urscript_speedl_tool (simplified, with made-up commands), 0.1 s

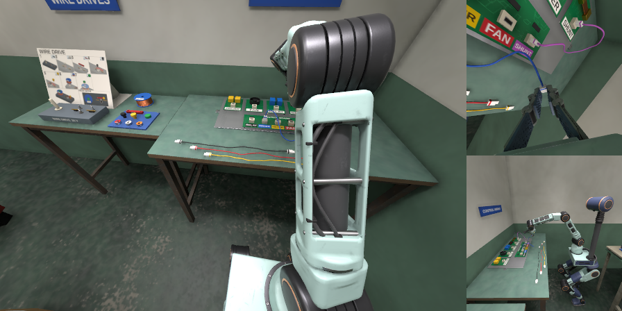R 358 338 540, 71 70 -5, 55 -51 66, 15. Base. Camera 1287, 0 73 69, 100 0 0

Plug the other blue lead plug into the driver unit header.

speedl(in_tool([0.216, -0.009, -0.199, -0.38, 0.73, 0.97]), a=5)
rq_move(240)
set_base([0.000, 0.000, 0.00])
